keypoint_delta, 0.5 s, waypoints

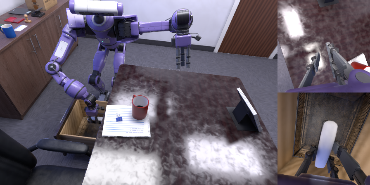R -289 1165 849, 2 100 1, -8 1 -100, 31. L 292 539 814, 19 94 -29, -16 -26 -95, 28. Camera 1485, 5 69 72, 100 -7 0

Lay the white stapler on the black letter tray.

R500549501500500488502500509 L500500500
